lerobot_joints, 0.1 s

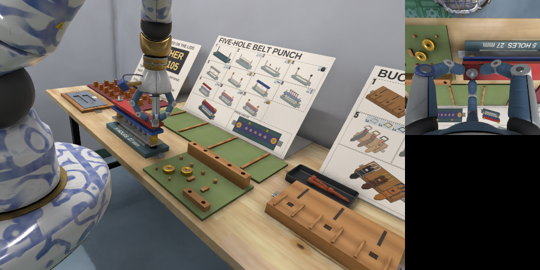R joints 46 35 74 126 -44 52 -5, 400 89 96, 0 1 -100, 50 86 0, 31, tips 0 -23 132, 20 11 132, -20 11 132. Torso joints 497. Base. Camera 29 -448 386, 66 61 -44, 72 -69 10
{"j1.pos": 46.0, "j2.pos": 35.3, "j3.pos": 73.6, "j4.pos": 126.2, "j5.pos": -44.1, "j6.pos": 52.0, "j7.pos": -4.8, "grip.pos": 22, "thumb_x.pos": 0.0, "thumb_y.pos": -23.5, "thumb_z.pos": 132.2, "index_x.pos": 20.3, "index_y.pos": 11.4, "index_z.pos": 132.1, "middle_x.pos": -20.1, "middle_y.pos": 11.4, "middle_z.pos": 132.2, "t1.pos": 496.7, "forward.pos": 0.0, "left.pos": 0.0, "turn_left.pos": 0.0}

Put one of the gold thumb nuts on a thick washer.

{"j1.pos": 47.5, "j2.pos": 35.2, "j3.pos": 75.7, "j4.pos": 125.8, "j5.pos": -43.5, "j6.pos": 53.4, "j7.pos": -5.2, "grip.pos": 21, "thumb_x.pos": 0.0, "thumb_y.pos": -23.4, "thumb_z.pos": 132.2, "index_x.pos": 20.3, "index_y.pos": 11.0, "index_z.pos": 132.0, "middle_x.pos": -19.7, "middle_y.pos": 11.8, "middle_z.pos": 132.1, "t1.pos": 497.1, "forward.pos": 0.1, "left.pos": -0.1, "turn_left.pos": 0.0}
